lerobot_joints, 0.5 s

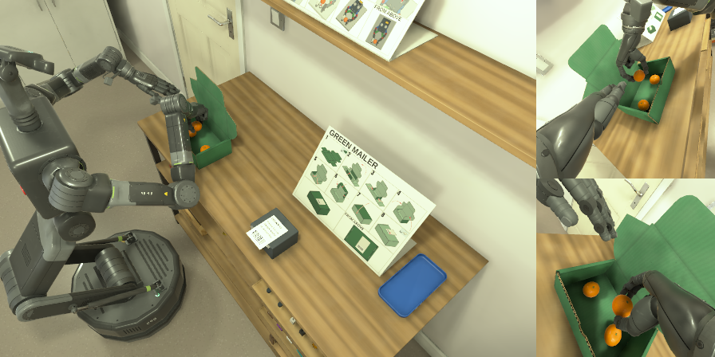R joints 58 13 -44 103 35 -93 25, 517 3 937, 4 2 -100, 86 51 5, 37, tips 15 19 124, 24 71 125, 7 71 125, -10 43 56, -22 41 51. L joints 50 54 -29 126 71 -78 13, 435 180 976, 10 -9 -99, -74 66 -13, 29, tips 55 -104 75, 26 -143 97, 4 -154 102, -18 -145 97, -39 -120 89. Torso joints 252. Base. Camera 98 -1038 1932, 38 51 -78, 80 -60 0
{"right_j1.pos": 58.2, "right_j2.pos": 12.5, "right_j3.pos": -43.6, "right_j4.pos": 103.5, "right_j5.pos": 34.8, "right_j6.pos": -93.1, "right_j7.pos": 25.2, "right_grip.pos": 38, "right_thumb_x.pos": 14.6, "right_thumb_y.pos": 19.4, "right_thumb_z.pos": 124.3, "right_index_x.pos": 23.8, "right_index_y.pos": 70.9, "right_index_z.pos": 125.5, "right_middle_x.pos": 6.6, "right_middle_y.pos": 70.9, "right_middle_z.pos": 125.4, "right_ring_x.pos": -10.1, "right_ring_y.pos": 43.3, "right_ring_z.pos": 55.6, "right_little_x.pos": -21.8, "right_little_y.pos": 41.4, "right_little_z.pos": 50.9, "left_j1.pos": 50.1, "left_j2.pos": 53.8, "left_j3.pos": -29.4, "left_j4.pos": 126.4, "left_j5.pos": 70.8, "left_j6.pos": -78.2, "left_j7.pos": 12.6, "left_grip.pos": 31, "left_thumb_x.pos": 55.1, "left_thumb_y.pos": -103.9, "left_thumb_z.pos": 74.6, "left_index_x.pos": 26.3, "left_index_y.pos": -143.1, "left_index_z.pos": 97.3, "left_middle_x.pos": 4.4, "left_middle_y.pos": -153.6, "left_middle_z.pos": 102.1, "left_ring_x.pos": -17.9, "left_ring_y.pos": -145.0, "left_ring_z.pos": 97.3, "left_little_x.pos": -39.1, "left_little_y.pos": -120.2, "left_little_z.pos": 88.7, "t1.pos": 251.9, "forward.pos": 0.0, "left.pos": 0.0, "turn_left.pos": 0.0}

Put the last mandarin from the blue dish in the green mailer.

{"right_j1.pos": 50.3, "right_j2.pos": 13.7, "right_j3.pos": -47.2, "right_j4.pos": 100.2, "right_j5.pos": 30.2, "right_j6.pos": -83.4, "right_j7.pos": 23.5, "right_grip.pos": 22, "right_thumb_x.pos": 15.7, "right_thumb_y.pos": 29.1, "right_thumb_z.pos": 122.4, "right_index_x.pos": 23.2, "right_index_y.pos": 66.5, "right_index_z.pos": 124.7, "right_middle_x.pos": 6.5, "right_middle_y.pos": 65.4, "right_middle_z.pos": 123.9, "right_ring_x.pos": -10.2, "right_ring_y.pos": 43.7, "right_ring_z.pos": 55.3, "right_little_x.pos": -21.4, "right_little_y.pos": 41.3, "right_little_z.pos": 50.9, "left_j1.pos": 50.1, "left_j2.pos": 53.8, "left_j3.pos": -29.4, "left_j4.pos": 126.4, "left_j5.pos": 70.8, "left_j6.pos": -78.2, "left_j7.pos": 12.5, "left_grip.pos": 31, "left_thumb_x.pos": 55.2, "left_thumb_y.pos": -103.8, "left_thumb_z.pos": 74.7, "left_index_x.pos": 26.3, "left_index_y.pos": -143.2, "left_index_z.pos": 97.2, "left_middle_x.pos": 4.5, "left_middle_y.pos": -153.5, "left_middle_z.pos": 102.1, "left_ring_x.pos": -17.7, "left_ring_y.pos": -144.4, "left_ring_z.pos": 97.8, "left_little_x.pos": -39.6, "left_little_y.pos": -122.6, "left_little_z.pos": 85.2, "t1.pos": 251.9, "forward.pos": -0.1, "left.pos": 0.0, "turn_left.pos": 0.0}
